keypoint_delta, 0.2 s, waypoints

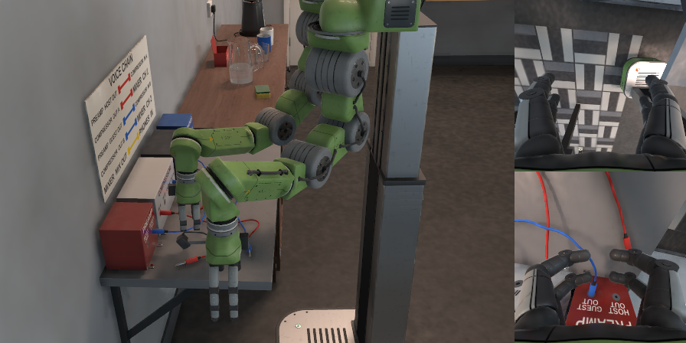R -217 878 1283, -6 100 -1, 18 0 -98, 24, tips 18 -20 130, 18 20 130, -18 20 131, -18 -20 131. L -83 752 866, 0 100 0, 1 0 100, 126, tips 18 74 147, 18 -74 147, -18 -74 147, -18 74 147. Base. Camera 962, -1 48 88, 100 3 0

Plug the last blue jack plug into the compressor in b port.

R534502504493499489519500508i500500500m500500500r500500500 L499500500501501500501500500 B500500500
